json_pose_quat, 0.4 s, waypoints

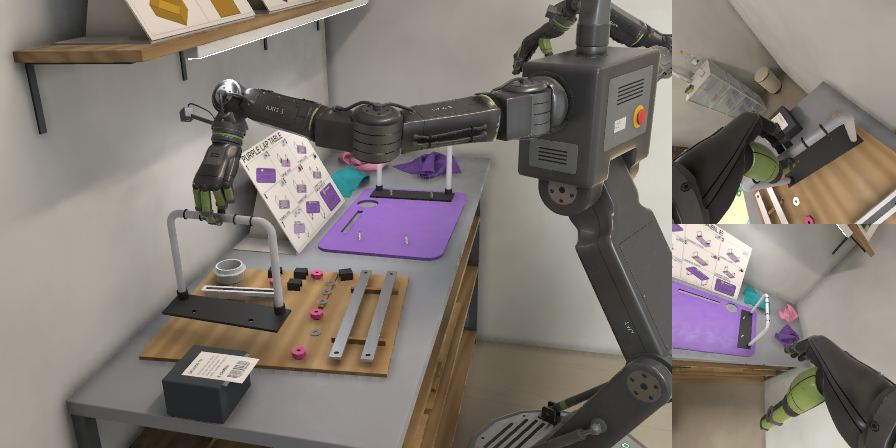R 349 -345 407, 0 0 -100, 100 0 0, 96, tips 15 -12 123, 21 106 124, 4 106 125, -13 107 122, -28 104 102. L 415 690 280, 6 -14 -99, 37 -92 15, 11, tips 15 -34 124, 23 -60 125, 6 -59 125, -10 -42 56, -22 -42 51. Base. Camera -653 1394 742, 67 -64 -36, -70 -71 -5
{"right": {"position": [0.349, -0.345, 0.407], "rotation": [0.000, -0.707, -0.707, 0.001], "gripper": 0.096, "thumb": [0.015, -0.012, 0.123], "index": [0.021, 0.106, 0.124], "middle": [0.004, 0.106, 0.125], "ring": [-0.013, 0.107, 0.122], "little": [-0.028, 0.104, 0.102]}, "left": {"position": [0.415, 0.690, 0.280], "rotation": [0.073, 0.979, 0.191, 0.017], "gripper": 0.011, "thumb": [0.015, -0.034, 0.124], "index": [0.023, -0.060, 0.125], "middle": [0.006, -0.059, 0.125], "ring": [-0.010, -0.042, 0.056], "little": [-0.022, -0.042, 0.051]}, "base": [0.000, 0.000, 0.000]}

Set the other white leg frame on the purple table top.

{"right": {"position": [0.349, -0.346, 0.407], "rotation": [0.001, -0.707, -0.707, 0.000]}, "left": {"position": [0.427, 0.611, 0.285], "rotation": [0.075, 0.997, -0.028, 0.002], "gripper": 0.000, "thumb": [0.017, -0.056, 0.116], "index": [0.022, -0.050, 0.121], "middle": [0.005, -0.047, 0.120], "little": [-0.021, -0.041, 0.052]}}
